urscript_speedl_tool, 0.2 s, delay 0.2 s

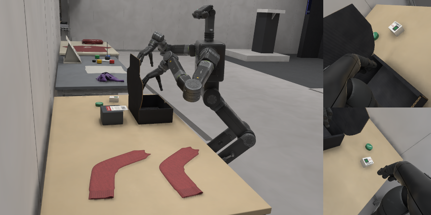R -94 366 2075, -3 100 -2, -78 -4 -62, 96, tips 15 -12 123, 21 106 124, 4 106 125, -13 107 122, -28 104 102. L -34 456 1780, 0 100 0, 100 0 -3, 96, tips 15 12 123, 21 -106 124, 4 -106 125, -13 -107 122, -28 -104 102. Base. Camera 594, 2 31 95, 100 -5 0

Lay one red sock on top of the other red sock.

speedl(in_tool([-0.001, -0.002, 0.000, 0.00, 0.00, 0.00]), a=5) # right
rq_move(0) # right
set_thumb([0.000, 0.000, 0.000]) # right
set_index([0.000, 0.000, 0.000]) # right
set_middle([0.000, 0.000, 0.000]) # right
set_ring([0.000, 0.000, 0.000]) # right
set_little([0.000, 0.000, 0.000]) # right
speedl(in_tool([0.002, 0.001, -0.001, 0.00, 0.00, 0.00]), a=5) # left
rq_move(0) # left
set_thumb([0.000, 0.000, 0.000]) # left
set_index([0.000, 0.000, 0.000]) # left
set_middle([0.000, 0.000, 0.000]) # left
set_ring([0.000, 0.000, 0.000]) # left
set_little([0.000, 0.000, 0.000]) # left
set_base([-0.045, 0.163, 0.01])
